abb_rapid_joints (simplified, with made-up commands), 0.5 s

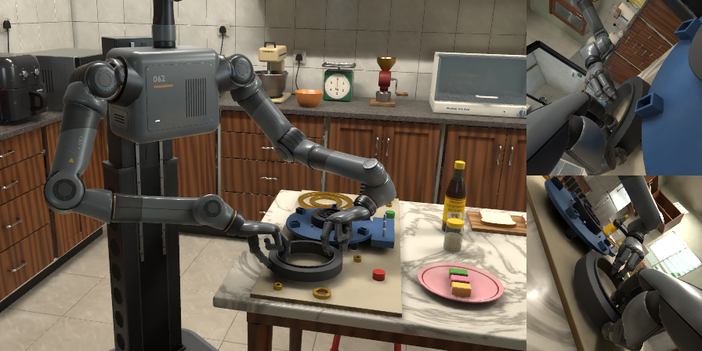R joints 15 34 -64 106 3 -26 10, 460 63 50, 39 20 -90, 32 88 34, 20, tips 16 29 123, 25 64 124, 6 66 124, -14 43 56. L joints 17 33 -7 78 93 -90 -106, 517 227 51, 18 -40 -90, 31 89 -34, 20, tips 16 -28 123, 25 -63 125, 6 -65 124, -13 -42 57. Torso joints 700. Base. Camera 1419 -828 681, -72 63 -29, 66 75 2
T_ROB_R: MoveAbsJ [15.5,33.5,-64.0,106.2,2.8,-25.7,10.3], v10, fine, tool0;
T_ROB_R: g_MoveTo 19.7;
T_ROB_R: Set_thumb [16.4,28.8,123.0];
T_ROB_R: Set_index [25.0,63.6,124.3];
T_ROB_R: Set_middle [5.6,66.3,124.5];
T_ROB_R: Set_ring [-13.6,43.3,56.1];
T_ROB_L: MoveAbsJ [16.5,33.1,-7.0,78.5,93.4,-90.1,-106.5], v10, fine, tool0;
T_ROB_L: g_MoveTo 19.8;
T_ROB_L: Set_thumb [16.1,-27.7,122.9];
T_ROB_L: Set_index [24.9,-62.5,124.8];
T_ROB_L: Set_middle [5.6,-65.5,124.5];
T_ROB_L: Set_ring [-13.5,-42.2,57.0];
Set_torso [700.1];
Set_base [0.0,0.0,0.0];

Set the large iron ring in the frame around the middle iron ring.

T_ROB_R: MoveAbsJ [15.5,34.4,-63.8,108.3,2.8,-26.6,10.6], v30, fine, tool0;
T_ROB_R: g_MoveTo 4.8;
T_ROB_R: Set_thumb [20.9,62.2,108.6];
T_ROB_R: Set_index [24.1,46.5,117.8];
T_ROB_R: Set_middle [5.6,47.5,115.6];
T_ROB_R: Set_ring [-13.4,43.4,56.1];
T_ROB_L: MoveAbsJ [15.6,33.6,-6.0,80.7,94.3,-90.2,-105.2], v20, fine, tool0;
T_ROB_L: g_MoveTo 5.2;
T_ROB_L: Set_thumb [23.1,-61.7,107.9];
T_ROB_L: Set_index [22.9,-43.9,117.6];
T_ROB_L: Set_middle [5.6,-48.1,116.9];
T_ROB_L: Set_ring [-13.5,-43.2,56.0];
